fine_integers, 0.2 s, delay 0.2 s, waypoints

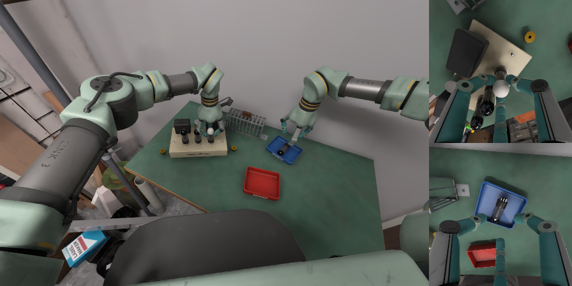R 515 -369 108, 0 -1 -100, -87 -50 0, 55, tips 0 -36 147, 31 18 147, -31 18 147. L 572 -41 109, 0 0 -100, -55 -84 0, 22, tips 0 19 146, 16 -9 146, -17 -10 146. Base. Head -6 50. Camera 95 -3 608, 64 -7 -77, -11 -99 0
51544,-36894,10760,27191,-15664,109,5538,0,-3597,14655,3070,1750,14687,-3104,1776,14658,57203,-4086,10888,30078,-8944,80,2163,0,1920,14632,1551,-876,14608,-1678,-978,14648,0,0,0,-1080,8742

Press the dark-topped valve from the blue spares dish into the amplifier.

51501,-37292,7160,28302,-13475,-127,5550,0,-3571,14654,3104,1737,14678,-3085,1758,14652,57401,-4107,12288,30099,-9101,16,675,0,-493,13333,-1250,714,12613,1272,802,12561,-11,6,4,-1085,8737
